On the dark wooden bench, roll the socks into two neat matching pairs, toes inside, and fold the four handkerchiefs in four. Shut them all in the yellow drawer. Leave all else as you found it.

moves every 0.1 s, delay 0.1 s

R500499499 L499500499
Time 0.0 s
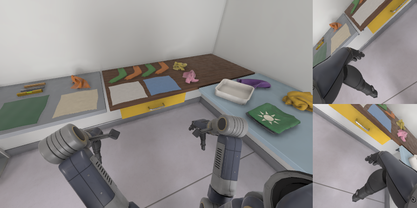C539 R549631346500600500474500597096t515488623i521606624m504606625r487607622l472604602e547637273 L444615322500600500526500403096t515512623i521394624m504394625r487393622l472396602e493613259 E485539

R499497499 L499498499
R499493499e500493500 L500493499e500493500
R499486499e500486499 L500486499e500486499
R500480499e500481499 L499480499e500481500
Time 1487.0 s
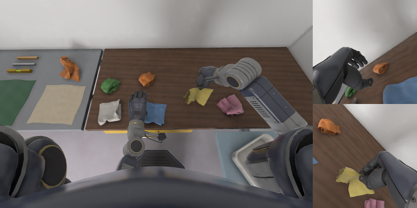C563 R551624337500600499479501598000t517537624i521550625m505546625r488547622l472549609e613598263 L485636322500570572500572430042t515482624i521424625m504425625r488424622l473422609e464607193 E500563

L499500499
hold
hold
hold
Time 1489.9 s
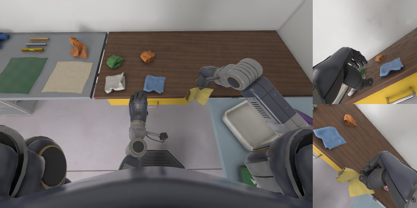C563 R552623335500600499480501598000t517537624i521550625m505546625r488547622l472549609e613598260 L486635321499570571500571430042t515482624i521424625m504425625r488424622l473422609e463606192 E500563

hold
hold
hold
hold
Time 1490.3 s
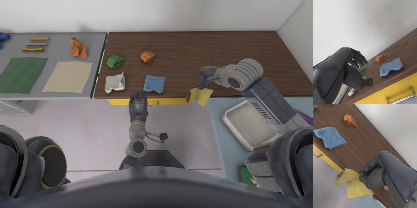C563 R552622335500600500480500598000t517537624i521550625m505546625r488547622l472549609e613598261 L486635321499570572500572430042t515482624i521424625m504425625r488424622l473422609e463606193 E500563

hold
hold
hold
hold
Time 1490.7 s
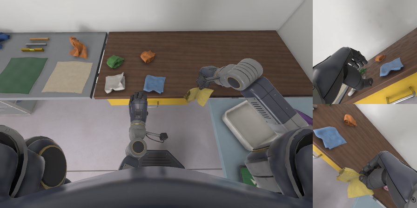C563 R552623334500600500480500598000t517537624i521550625m505546625r488547622l472549609e613598260 L486635320499570572500572430042t515482624i521424625m504425625r488424622l473422609e463606192 E500563

hold
hold
hold
hold
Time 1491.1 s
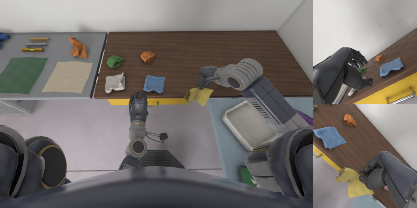C563 R552623335500600500480500598000t517537624i521550625m505546625r488547622l472549609e613598260 L486635321499570572500572430042t515482624i521424625m504425625r488424622l473422609e463606192 E500563

hold
hold
hold
hold
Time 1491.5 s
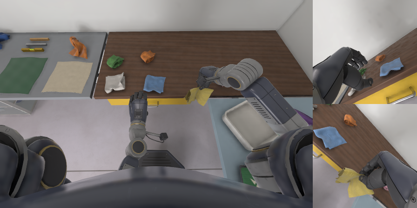C563 R552623335500600500480500598000t517537624i521550625m505546625r488547622l472549609e613598260 L486635321499570572500572430042t515482624i521424625m504425625r488424622l473422609e463606192 E500563

hold
hold
hold
hold
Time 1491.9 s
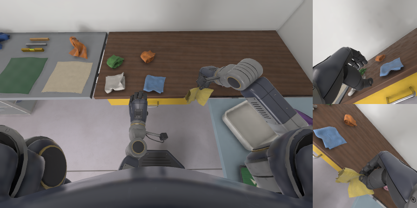C563 R552623335500600500480500598000t517537624i521550625m505546625r488547622l472549609e613598260 L486635321499570572500572430042t515482624i521424625m504425625r488424622l473422609e463606192 E500563

hold
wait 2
L499500499
Re501501502 L499503499e500503500
R499498499e502503504 L499506499e500507500
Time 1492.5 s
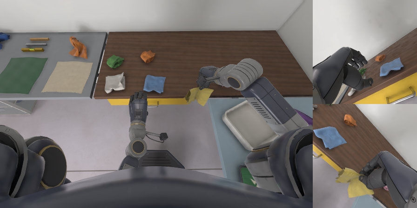C563 R552623335500600500480500598000t517537624i521550625m505546625r488547622l472549609e613598260 L486635321499570572500572430042t515482624i521424625m504425625r488424622l473422609e463607192 E500563

Re502505506 L499509499e500510500
Re502506507 L499511499e500512500
Re503507508 L499514499e501514500
Re503508510 L499516499e501517500
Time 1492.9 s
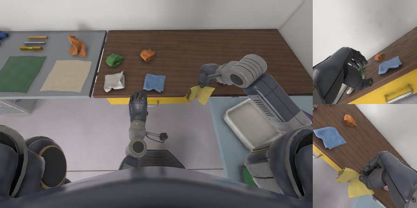C563 R554616338500600500480500598000t517537624i521550625m505546625r488547622l472549609e616594266 L488634324500570572499572430042t515482624i521424625m504425625r488424622l473422609e464606196 E500563

Re503508511 L499518499e501519500
Re503508511 L500519499e500520500
Re503508511 L499520499e500520500
Re503508511 L499520499e500520500
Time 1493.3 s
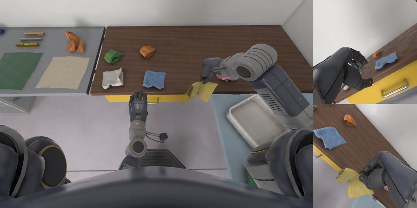C563 R551610337500600500480500598000t517537624i521550625m505546625r488547622l472549609e615592271 L485637323499570572500572430042t515482624i521424625m504425625r488424622l473422609e461609195 E500563

Re502508511 L499520499e500520500
Re502507511 L499519499e500520500
Re502507510 L499518499e501519500
Re502506509 L500516499e501517500
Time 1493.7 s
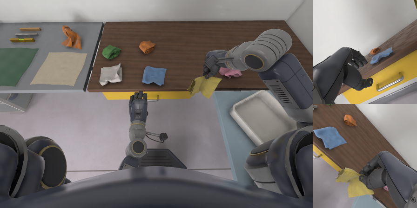C563 R553599340500600500479500598000t517537624i521550625m505546625r488547622l472549609e617584278 L486634326499570572500572430042t515482624i521424625m504425625r488424622l473422609e464606197 E500563

R499500499e501505507 L500514499e501515500
Re501504506 L499512499e500513500
Re501503505 L499509499e500510500
L499506499e500507500
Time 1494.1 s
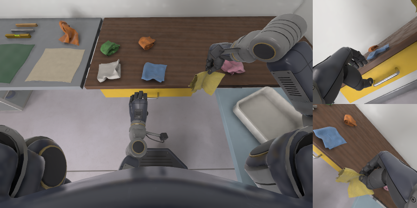C563 R552596335500600500480500598000t517537624i521550625m505546625r488547622l472549609e617583275 L486637321500570572500572430042t515482624i521424625m504425625r488424622l473422609e462609193 E500563

R499500499 L499504499e500503500
hold
hold
hold
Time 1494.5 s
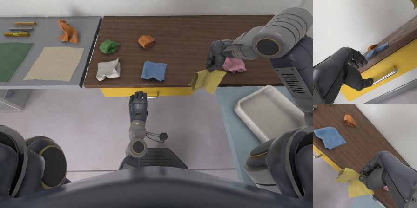C563 R551594336500600500480500598000t517537624i521550625m505546625r488547622l472549609e616581277 L485636322500570572499572430042t515482624i521424625m504425625r488424622l473422609e461608194 E500563

L500503499501500500500t500494500i500508500m500508500r500508500l500506500
L502507500503500500500i500511500m500510500r500511500
L503509501504500500500t500495500i500505500m500505500r500505500l500505500
L503511502504500500500t500495500i500504500m500504500r500504500l500505500
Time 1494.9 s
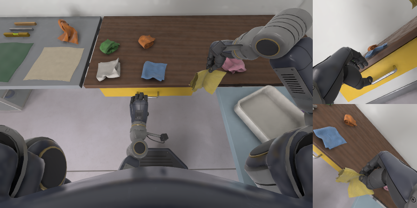C563 R551594336500600500480500598000t517537624i521550625m505546625r488547622l472549609e615581277 L486639323500567574499574433028t515476624i521433625m504433625r488433622l472428609e456611196 E500563

L504513502505500500500l500505500
L504514503506499499500t500499500i500501500m499500500
L504515505507499499500t500492498i500506499m500503499
L503516507506500500500t500498500i500501500m500501500
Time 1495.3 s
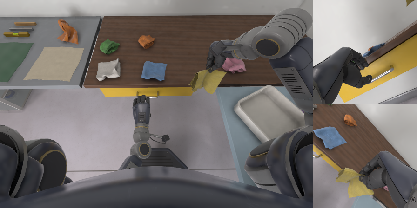C563 R551594336500600500480500598000t517537624i521550625m505546625r488547622l472549609e616581277 L488645325500560580501580440022t515472624i521435625m504435625r488435622l472433609e450617203 E500563

L502515509504500500500t500494499i500503499m500502500
L502514511503500500500t500502501i500498501m500499501
L501513512502500500500i500498500m500499500
L500511512502500500500
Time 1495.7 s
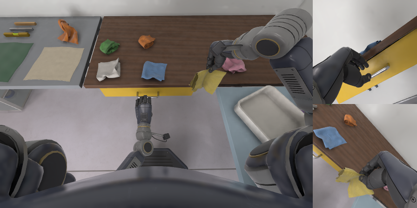C563 R551594336500600500480500598000t517537624i521550625m505546625r488547622l472549609e616581276 L489651330500556583500583444019t515470624i521436626m504435625r488435622l472433609e448622210 E500563

L500509511
L500506509501500500500
L500505508
L499504507501500500500
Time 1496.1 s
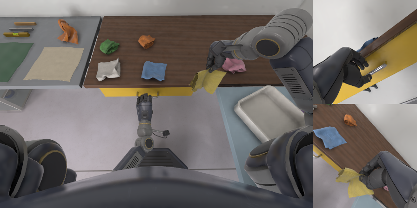C563 R551594336500600500480500598000t517537624i521550625m505546625r488547622l472549609e616581276 L489655335500554584500584446021t515471625i521435625m504435625r488435622l472433609e448625216 E500563

L499502503
hold
hold
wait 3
L499500501
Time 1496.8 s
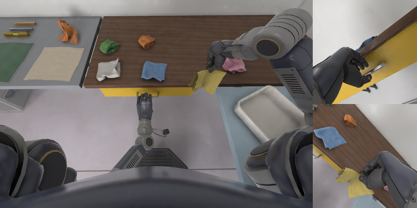C563 R551594336500600500480500598000t517537624i521550625m505546625r488547622l472549609e616581276 L489655336500554584500584446021t515471625i521435625m504435625r488435622l472433609e448625217 E500563

L499501501
L500501502
L500501502
L499502502
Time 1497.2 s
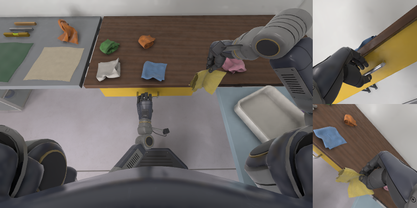C563 R551594336500600500480500598000t517537624i521550625m505546625r488547622l472549609e616581276 L489656337500554584500584446021t515471625i521435625m504435625r488435622l472433609e448626218 E500563

L499503503
L499503504
L499502504
L500502504
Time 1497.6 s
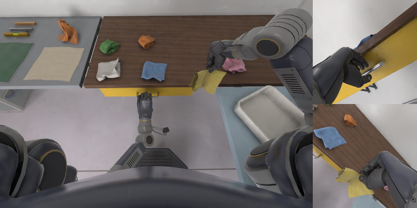C563 R551594336500600500480500598000t517537624i521550625m505546625r488547622l472549609e616581276 L489657339500554584500584446021t515471625i521435625m504435625r488435622l472433609e448627220 E500563

L500503504
L499503504
L499502504
L499503503
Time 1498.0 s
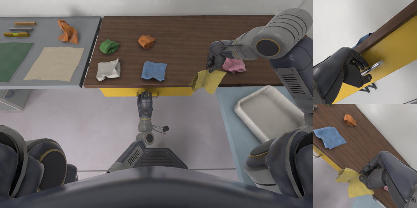C563 R551594336500600500480500598000t517537624i521550625m505546625r488547622l472549609e616581276 L489658341500554584500584446021t515471625i521435625m504435625r488435622l472433609e447628223 E500563

L499503503
L499502503
L500501503
L500502502
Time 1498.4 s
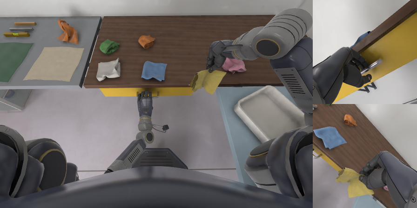C563 R551594336500600500480500598000t517537624i521550625m505546625r488547622l472549609e616581276 L489660342500554584500584446021t515471625i521435625m504435625r488435622l472433609e447628225 E500563

L499502501
L499501501
hold
hold
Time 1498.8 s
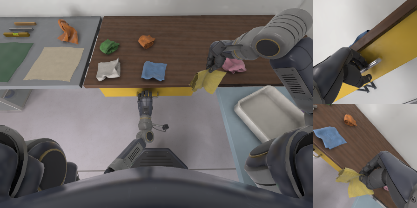C563 R551594336500600500480500598000t517537624i521550625m505546625r488547622l472549609e616581276 L489660343500554584500584446021t515471625i521435625m504435625r488435622l472433609e447629226 E500563

Lt500498500i500501500m500501500r500502500l500501500
Lt500494500i500504500m500505500r500505500l500505500
Lr500505500
Lt500495500i500504500m500505500r500505500l500505500
Lt500495500i500504500m500505500r500505500l500505500
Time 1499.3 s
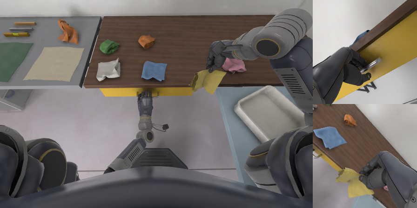C563 R551594336500600500480500598000t517537624i521550625m505546625r488547622l472549609e616581276 L489660343500554584500584446011t515465625i521439625m504440625r488440622l472438609e447628226 E500563

Lt500495500i500504500m500505500r500505500l500505500
Lt499495500i500504500m500505500r500505500l500505500
Lt499495500i500505500m500505500r500505500l500502500
Li500505500m500505500r500504500l501499500
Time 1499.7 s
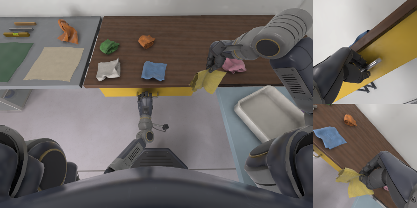C563 R551594336500600500480500598000t517537624i521550625m505546625r488547622l472549609e616581276 L489660343500554584500584446000t515460625i521444625m504446625r488446622l472442609e447629226 E500563

Lt500499499i500505500
Lt501489496i500504498m500502499r500504500l501502500
Lt503474488i499511494m500504496l500502499
Lt505463479i499518490m501508495l500503499
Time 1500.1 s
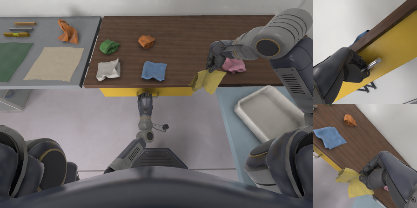C563 R551594336500600500480500598000t517537624i521550625m505546625r488547622l472549609e616581276 L489661343500554584500584446000t515457624i521448625m504450624r487450622l472441610e447629226 E500563

Lt506463478r501507497l501503499
Lt506465479i500518491
L499497499t506464479m500507496r501504498
Lr501502499
Lr501503498
Lr501504498
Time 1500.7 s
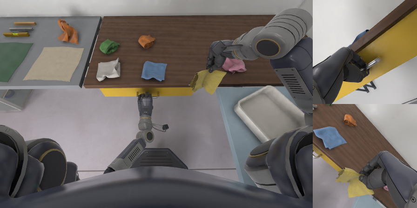C563 R551594336500600500480500598000t517537624i521550625m505546625r488547622l472549609e616581276 L489661343500554584500584446000t514456623i519448624m504452623r488452621l472441609e447629226 E500563

Lr501505497
hold
Lr500504498
Lr500503498l500503499
Lr501504498
L499497497
L499497496
L499497494
L499497492
L500497490
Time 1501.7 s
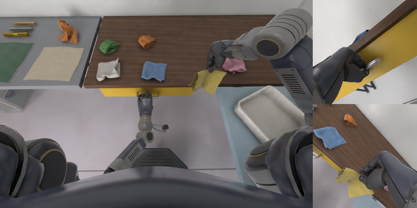C563 R554592333500600500480500598000t517537624i521550625m505546625r488547622l472549609e619579274 L492659340499554584500584446000t514456623i519448624m504452623r488451622l472441609e450626222 E500563

L500497487
L500497486
L500497485
L500497485
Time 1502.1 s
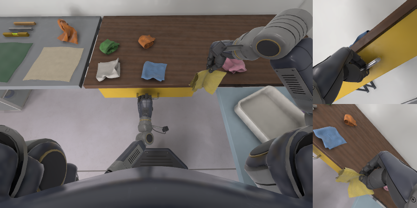C563 R554592333500600500480500598000t517537624i521550625m505546625r488547622l472549609e619579273 L492658337499554584500584446000t514456623i519448624m504452623r488451622l472441609e450625219 E500563

L500497484
L500497483
L500497482
L500496481
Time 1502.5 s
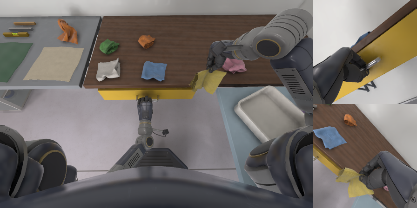C563 R554592333500600500480500598000t517537624i521550625m505546625r488547622l472549609e619579273 L492658333499554584500584446000t514456623i519448624m504452623r488451622l472441609e450624215 E500563

L500496481
L500496482500499499500
L499496482
L499496482
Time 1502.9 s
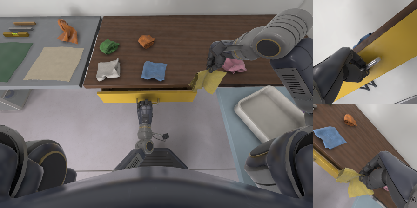C563 R554592333500600500480500598000t517537624i521550625m505546625r488547622l472549609e619579273 L492658327500554584500584446000t514456623i519448624m504452623r488451622l472441609e450622211 E500563

L500496483
L500496484
L500496484
L499496485
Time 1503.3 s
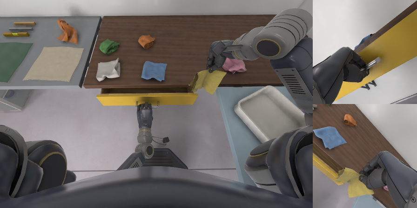C563 R554592333500600500480500598000t517537624i521550625m505546625r488547622l472549609e618579273 L492658323500554584500584446000t514456623i519448624m504452623r488451622l472441609e450621208 E500563

L499496486
L499496487
L499496488
L499496489
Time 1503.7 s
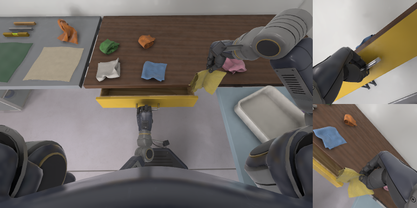C563 R554592333500600500480500598000t517537624i521550625m505546625r488547622l472549609e618579273 L492658320500554584500584446000t514456623i519448624m504452623r488451622l472441609e449619206 E500563

L499496489
hold
hold
hold
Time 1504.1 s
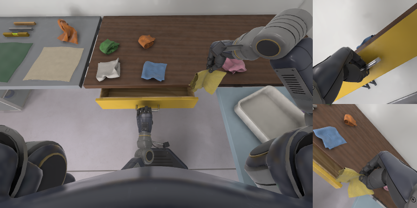C563 R554592333500600500480500598000t517537624i521550625m505546625r488547622l472549609e618579273 L492658319500554584500584446000t514456623i519448624m504452623r488451622l472441609e449619205 E500563

hold
B499500500
B498500500
B497500500
B496500500
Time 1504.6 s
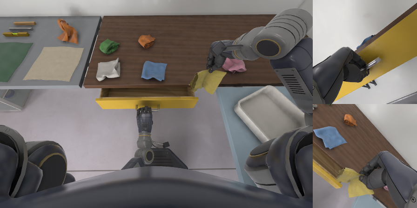C563 R554592332500600500480500598000t517537624i521550625m505546625r488547622l472549609e618579273 L492658318500554584500584446000t514456623i519448624m504452623r488451622l472441609e449619205 E500563

B495500500
B494500500
B492500500
B491500500
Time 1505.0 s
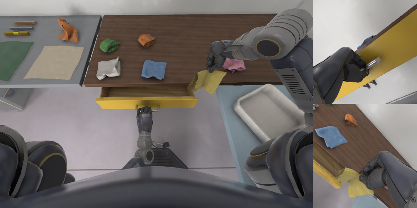C563 R551594334500600500480500598000t517537624i521550625m505546625r488547622l472549609e616581274 L489661320500554584500584446000t514456623i519448624m504452623r488451622l472441609e446621207 E500563

B491500500
B490500500
B489500500
L499496493 B488500500
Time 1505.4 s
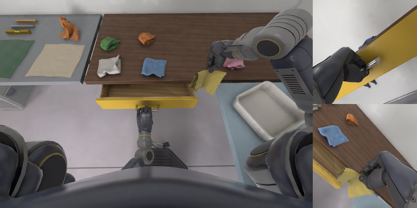C563 R550592335500600500479500598000t517537624i521550625m505546625r488547622l472549609e615579276 L488659320499554584500584446000t514456623i519448624m504452623r488451622l472441609e446619207 E500563

B488500500
B487500500
B486500500
B485500500
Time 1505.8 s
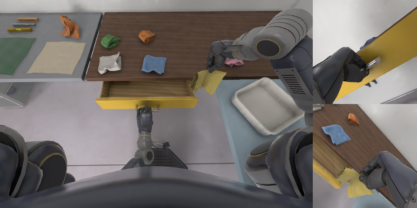C564 R552594332500600500480500598000t517537624i521550625m505546625r488547622l472549609e617580272 L490660317500554584500584446000t514456623i519448624m504452623r488451622l472441609e447621204 E500563

B485500500
B484500500
B484500500
B484500500
